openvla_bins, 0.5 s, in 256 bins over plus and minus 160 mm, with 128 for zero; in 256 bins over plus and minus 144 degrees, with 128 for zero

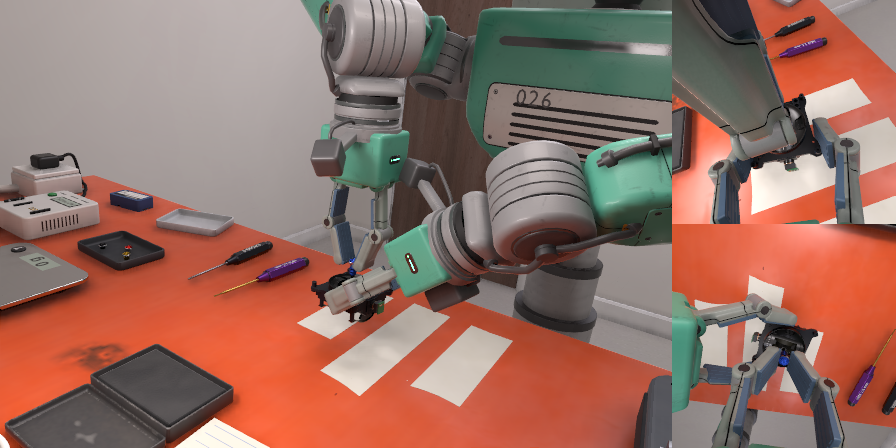R 19 33 554, -7 95 32, -79 -25 56, 11. L 26 72 559, -59 40 70, 71 -16 69, 58. Base. Camera 310, 7 -94 -32

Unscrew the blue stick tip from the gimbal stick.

128 128 128 132 74 110 19 128 128 128 128 128 128 107 128 128 128
